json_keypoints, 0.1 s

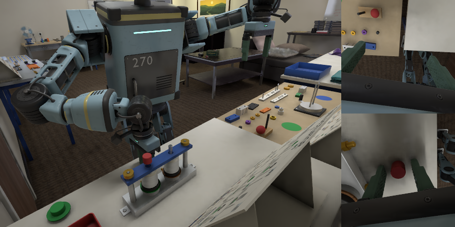R 404 -202 13, 0 0 -100, -98 -18 0, 45. L 394 298 313, 0 0 -100, 0 -100 0, 110. Base. Camera 900 -379 462, -78 44 -45, 51 86 -4
{"right": {"points": [403.9, -201.6, 132.6, 436.3, -196.2, 12.7, 372.4, -207.6, 12.6]}, "left": {"points": [394.6, 298.4, 433.2, 394.5, 233.3, 313.3, 394.4, 363.3, 313.1]}, "base": [0.0, 0.0, 0.000]}

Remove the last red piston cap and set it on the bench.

{"right": {"points": [405.6, -201.8, 152.6, 437.7, -196.4, 32.7, 373.8, -207.8, 32.6]}, "left": {"points": [394.8, 298.4, 433.0, 394.7, 233.2, 313.1, 394.6, 363.2, 313.0]}, "base": [-0.1, -0.2, 0.000]}
